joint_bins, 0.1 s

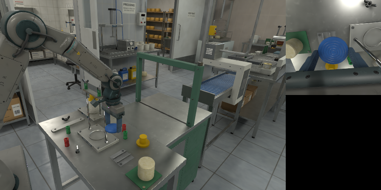R joints -5 24 1 108 0 47 -3, 532 49 184, 0 0 -100, -15 99 0, 74. Torso joints 534. Base. Camera 196 -613 663, 55 73 -40, 81 -59 4

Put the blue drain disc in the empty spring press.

119 126 130 137 127 121 139 164 128 128 128 128
